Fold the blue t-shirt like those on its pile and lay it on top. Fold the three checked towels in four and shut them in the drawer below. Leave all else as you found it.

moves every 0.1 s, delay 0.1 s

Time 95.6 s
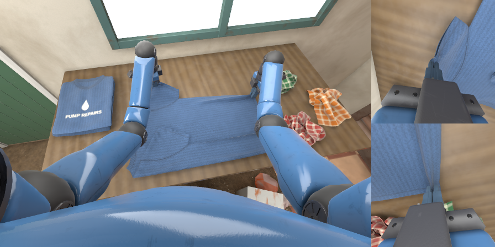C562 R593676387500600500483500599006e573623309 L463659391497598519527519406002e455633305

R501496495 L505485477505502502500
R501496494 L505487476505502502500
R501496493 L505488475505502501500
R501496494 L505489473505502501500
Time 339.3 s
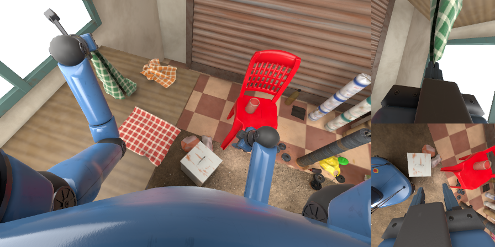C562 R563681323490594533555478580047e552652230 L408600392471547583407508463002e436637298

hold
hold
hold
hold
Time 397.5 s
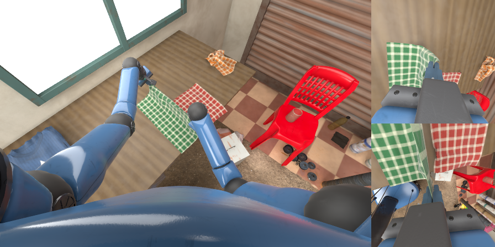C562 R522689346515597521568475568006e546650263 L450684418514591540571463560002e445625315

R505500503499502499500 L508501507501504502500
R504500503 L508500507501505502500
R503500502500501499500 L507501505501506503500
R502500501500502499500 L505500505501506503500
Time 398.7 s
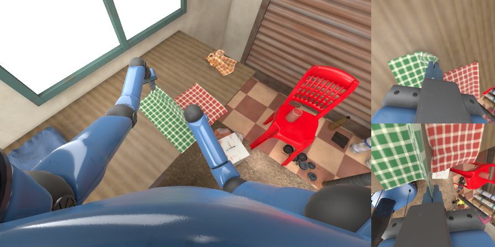C562 R522693346524595522569467564006e545650263 L453690419510593537596482522002e448620319

R493509493502500498500 L492510493500516508500
R491510492502500498500 L491512491500516507500
R490511491503500498500 L491513491499515507500
R490512489503500498500 L490514490499515507500
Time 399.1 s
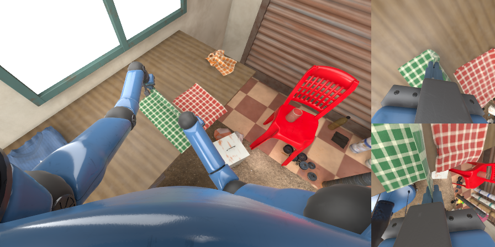C562 R518698342528593525568462563006e545651260 L449695416508594534600492498002e446621318

R489513489502500498500 L489513489500516507500
R489513489502500498500 L488514488500516507500
R488513489502499498500 L487513489499515507500
R489512489502499498500 L488513488499514506500
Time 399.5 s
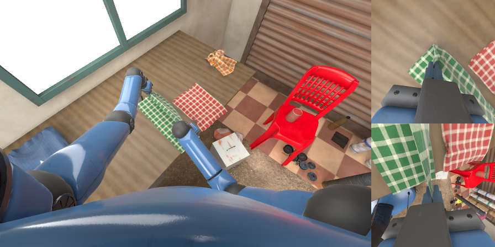C562 R513704338531591529566458562006e545651258 L443701411506595532597503475002e444624315

R490511490502500498500 L489512489499514506500
R491510490502500498500 L489511490499512505500
R491509491502500498500 L489511490499510504500
R491509491 L490510490500509503500
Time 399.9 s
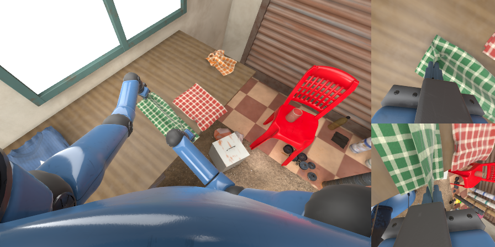C562 R509708334534589531565454561006e544651257 L438707406504596529590509457002e442626313

R491508492501500499500 L491509491500508503500
R492508492502500498500 L491509492499508502500
R493507493502500498500 L491509492499508502500
R493507493502500499500 L492507492499507503500
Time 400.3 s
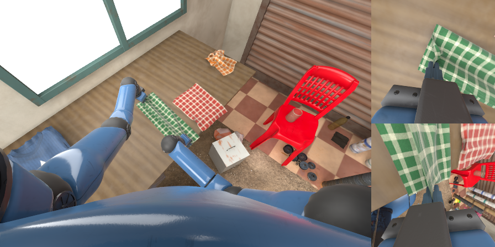C562 R505712330536587533564451560006e542651256 L434711403505596528583512446002e441628311

R493506493501500499500 L493507492499507503500
R494505494501500499500 L493506494500506502500
R494505495501500499500 L493506494500505502500
R494505495501500499500 L493505494499505502500
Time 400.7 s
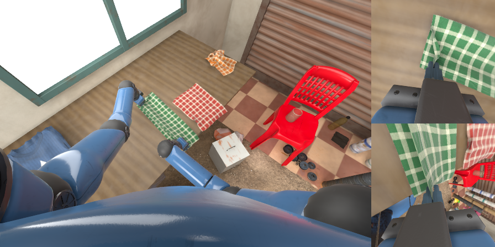C562 R502715328538586535563449558006e541651256 L431714400504596527578514439002e439629310

R496504495501500499500 L494505495499505501500
R498502497 L497503497500503501500
hold
hold
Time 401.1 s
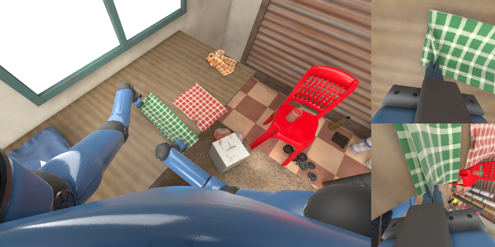C562 R501716326538585536562447558006e540651256 L430715398504597526575514435002e439630309

hold
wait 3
R500499499500500500509 L499500501500500500510
R500498499500500500510 L498499502500500500511
R500497499500500500507 L498499502
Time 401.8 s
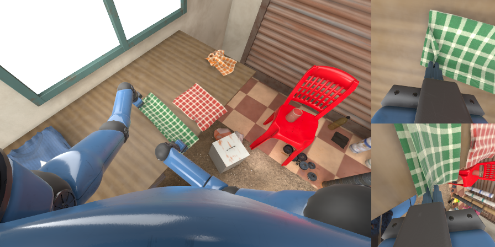C562 R501716326538585536562448558006e540651256 L430715398504597526575514435002e439629310

R499497498500500500512 L498499502500500500521
R499496498 L497499503
R500495498 L496498503500500500520
R503495496 L496498503
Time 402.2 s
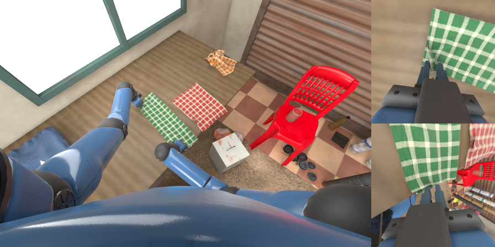C562 R501714326539585536562448558023e540651256 L428715400504597526575514435030e438627312

R506495493 L496497503500500500508
R509495490 L496496504
R511495488 L496496504500500500505
R510495488 L496497503
